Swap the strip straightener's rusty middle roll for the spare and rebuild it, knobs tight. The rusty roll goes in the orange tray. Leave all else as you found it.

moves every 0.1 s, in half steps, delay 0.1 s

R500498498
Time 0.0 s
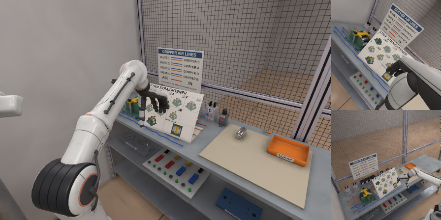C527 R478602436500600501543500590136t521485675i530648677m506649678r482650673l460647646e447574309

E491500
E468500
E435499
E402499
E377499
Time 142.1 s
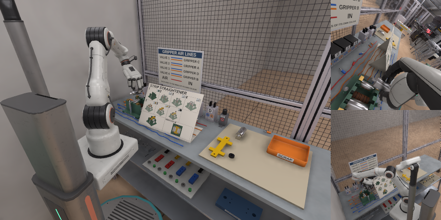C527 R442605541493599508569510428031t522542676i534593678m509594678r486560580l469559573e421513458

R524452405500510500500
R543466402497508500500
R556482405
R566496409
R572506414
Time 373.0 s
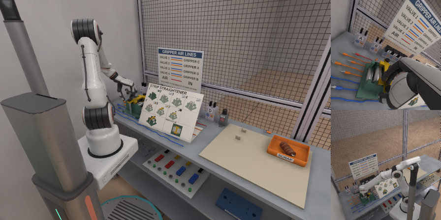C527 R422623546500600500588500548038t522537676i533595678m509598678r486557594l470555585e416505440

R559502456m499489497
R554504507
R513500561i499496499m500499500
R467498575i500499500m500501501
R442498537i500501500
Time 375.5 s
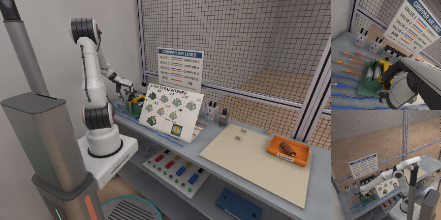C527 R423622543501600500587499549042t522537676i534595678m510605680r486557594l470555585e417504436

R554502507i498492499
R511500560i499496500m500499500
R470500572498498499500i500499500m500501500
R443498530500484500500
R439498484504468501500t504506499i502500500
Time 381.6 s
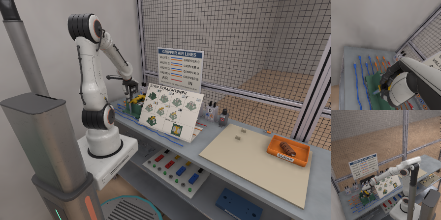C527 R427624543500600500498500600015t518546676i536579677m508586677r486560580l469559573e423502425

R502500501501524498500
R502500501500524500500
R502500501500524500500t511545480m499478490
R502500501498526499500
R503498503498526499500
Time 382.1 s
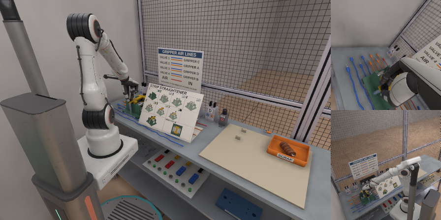C527 R427624543500600500520500598015t517546676i535578677m508586677r485561579l469559572e422501424

R504500501500526500500
R504500501500526500500t512545480
R504500501500532500500
R503500503498550499500
R506498502498566499500
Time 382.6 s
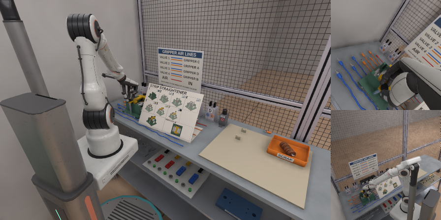C527 R427624543499600500544500590015t518546676i536578677m508586677r485561579l469559572e422502425

R506498502500578497500t514545480i493480491
R507498501500582497500
R508498499498560499500t519545480i494483492m500476489
hold
hold
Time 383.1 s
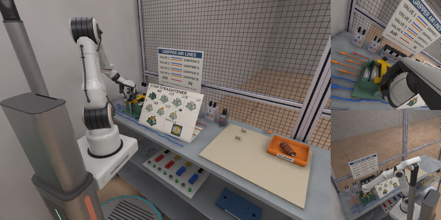C527 R427623544500600501588500547014t514546675i534576677m507587677r485561579l469559572e417504437

R507500498498502499500
Rt519546479
Rt517540483i495485493m500480490
Rt507518495i498494497m500491496
Rt500499500i500501500m499500500
Rt500499500m499501500
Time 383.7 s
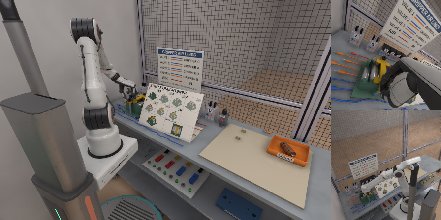C527 R427623544500600500589500546015t515545675i535576676m509587677r485561579l469559572e417504438

Rt501499500i500502500m500502500
Rt501500500i500502500m500503500
Rt502498499i500506500m500505500r500500501l500500501
Rt505493500i502518501m501510501r500500504l500500504
Rt507493500i499521501r500499506l500499505
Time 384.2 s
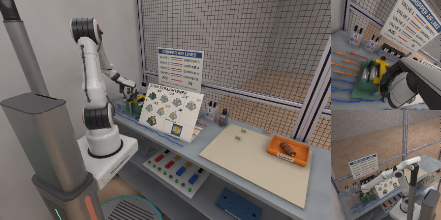C527 R427623544500600500589500545022t514541676i535579676m508590677r485561580l469559573e417504438

Rt506496501i498520501m501509501r500497510l501497508
Rt503500501i497513501m501506501
Rt501502501i497507501m501505501r500500504l501500504
Ri498503501r500500503l501500502
Ri499500501l501500502
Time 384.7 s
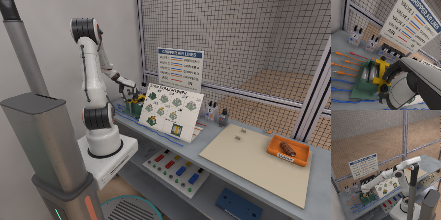C527 R428623544500600500589500545045t521536677i533603678m509601678r486558590l469556582e417504438

Ri500498501r500498503
Ri500497501m500501500l500499502
R501502496i500496500m500499500
R501500496t500497500i501498500m499500500
R504484501499498502500i501498499m499499500l501500500
R511460509499492502500m500498500
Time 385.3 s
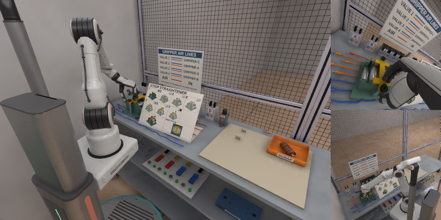C527 R428623544500600500589500545044t521536677i532601679m509602678r486557594l469555585e417504438

R522456524499482502500i501499500m500497500
R532472536500470500500i501499500
R540488543500464500500
R541492544502464501500
R541496544502464501500
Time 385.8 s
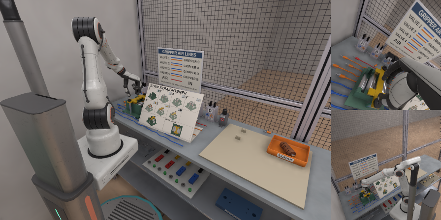C527 R435615553500600499576501565044t521534677i534599678m509599678r486557594l470556584e420504436

R540498543503464500500
R541498541503464500500
R540500540504466501500
R541500541504466501500
R540500540504466501500
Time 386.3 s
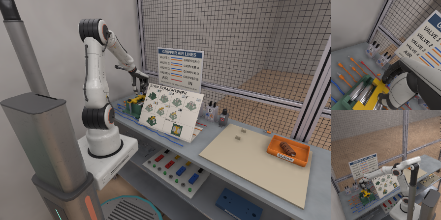C527 R446616565500600498549501587044t521534677i534599678m509599678r486557594l470556584e424505441

R535500533503472500500
R529500525503478500500
R515498513504488501500
hold
R500498497
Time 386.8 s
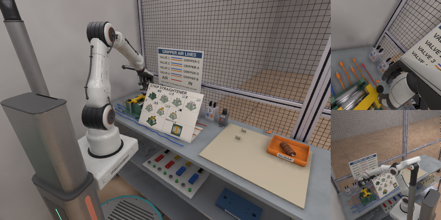C527 R453616572500600500530500595044t521534677i534599678m509599678r486557594l470556584e429508448

hold
R501498498500500500500
hold
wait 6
R498498496
R497498495
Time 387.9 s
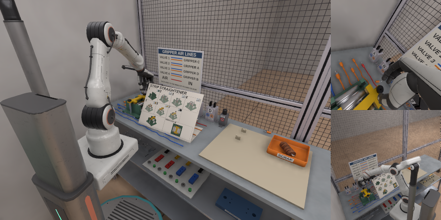C527 R453616572500600500531500595044t521534677i534599678m509599678r486557594l470556584e429508448

hold
hold
hold
R500512497t500501500m500499500
R500526497t501511498i499495499m500494498r500500499l500500499
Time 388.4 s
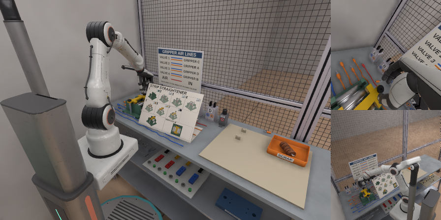C527 R453616572500600500531500595044t521534677i534599678m509599678r486557594l470556584e429508447

R500530497t500503500i500497500m500497500r501500500l500500501
R500524497t501510498i499495499m500495498r500500499l500500499
R500514494t502520495i499490498m500490497r500501496l501501497
Rt500497500i500500501m500501500r500500501l501500500
Ri501503501m500504502
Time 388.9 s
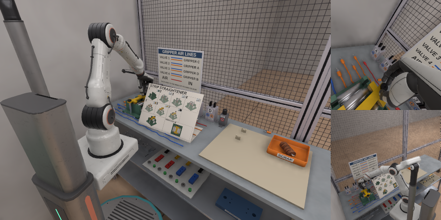C527 R452623572500600500531500595022t523547675i533590677m509590676r486557591l470556582e429509450

Rt498488502i501506501m500506502r500500503
Rt499495501m500502501l500500501
Ri500501500
R485498493t500501500
R460498482
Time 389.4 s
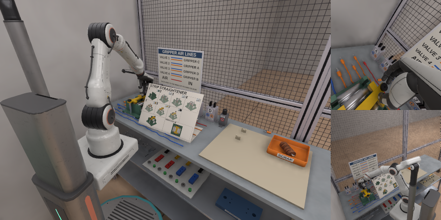C527 R452623572500600500531500595038t521536677i534596678m509596678r486557594l470556585e429509450

R468498475500496500500
R511500475499488502500m500494498
R548502478499484502500m500490497
R562502480499482502500m499486496
R548502512499478502500i499498500m499486496
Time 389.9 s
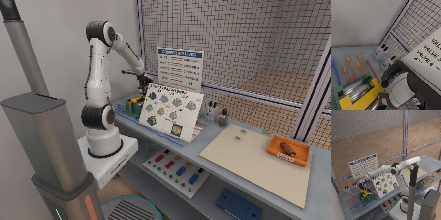C527 R452622568500600500521499598043t521537677i536601679m509602679r486557594l470556585e429507447

R525502548499474502500i497491499m499490497
R472500544500470500500i498492499m500501501
R427498516500468500500i500498500m500505502
R452498488502468501500t503502500i501500500
R512500476502470501500t504505500i501502500
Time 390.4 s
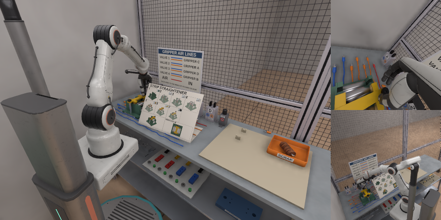C527 R448623575501600499493501600038t520535677i533594678m509594678r486557594l470556585e433511454

R533500481503480503500t501501500
hold
hold
hold
Rt500503500i500497500m500498500
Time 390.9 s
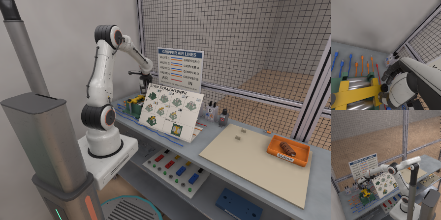C527 R452623572500600500481500598037t522537677i534596678m509595678r486557594l470556585e435511453

Rt500505500i500495500m500495500
Rt500505500i500495500
R500500497500500500500t500505500i500494500m500495500
Rt500505500i500494500m500495500
Rt500505500i500494500m500495500
Rt500506500i500494500m500500499
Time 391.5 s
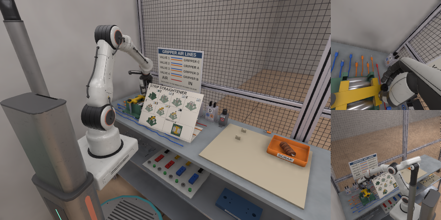C527 R452623572500600500481500598025t522542677i534588678m509590678r486557594l470556585e435511453

Rt500501500i500494500
Ri500494500m500501499
Rt500509498i499496499m500496499
Rt502528491i497489495m500488496r500500497l500500497
Rt505545482i495481492m499480492r500500496l501500496
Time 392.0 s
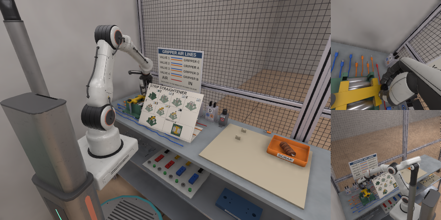C527 R452623572500600500481500598020t521544677i534582679m509589678r486557594l470556585e435511453

Rt506550477i495477490m499478490r500500496
R501500498m499477490r500500496l501501496
Ri496477490r500500496
Rr500500496l501501497
Rm498477489r500501496l500501497
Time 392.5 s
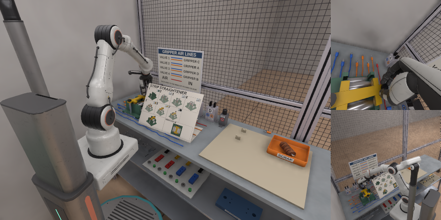C527 R452623572500600500481500598016t521547677i534581678m509588678r486557587l470557579e435511453

R503500500500502500500
R503500500500512500500r499501496l500501497
R503500500500526500500
R503500500500532500500r499501497l500501497
R503500500501534498500
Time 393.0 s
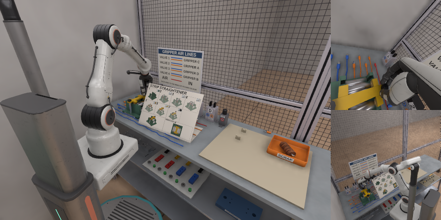C527 R452623572499600499494500600016t519547676i534580678m508589678r486558582l470558575e434510452

R502500501500534497500t510548478i495479491m499475489r500502498l500501498
R504500501500534497500
R504500501501532498500
R504498501501532498500t515547478m500475488r499502499
R506498502501532498500
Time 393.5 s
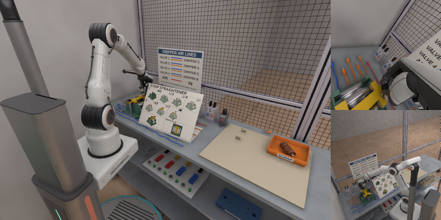C527 R451623572499600500524500597014t513548676i533578677m507590678r486560580l469559572e430509451

R506498502500532497500
R506498502498536499500t519547478r500501499
R506498502500542500500
R507498501501548498500t520548478m499474488
R509498502500552497500
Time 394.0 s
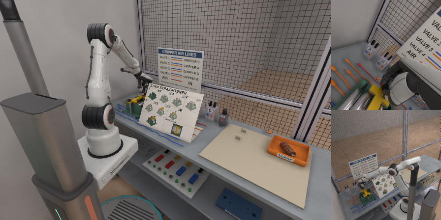C527 R451623573499600500555501584014t512548676i533578677m508590678r486561579l469559572e427509452

R510498501500564497500t522548477m499473487
R510498501500576497500
R511498496497558497500t506544479i497484493m500471486
Rt493526487i497476490m501480491
R495500488498506499500
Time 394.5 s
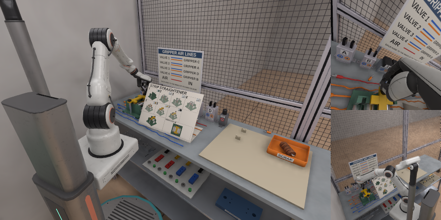C527 R454623575499600501589500545000t535569669i533581678m506580674r486561579l469559572e424514460

Rt492526486i495474489m501484493
Rt492527485m499483492
R494504489t495524488i492475490m499484493
Rt493515493i492481492m500489495r500499502l501499502
Rt489492502i496496497m501502500r500498506l501498505
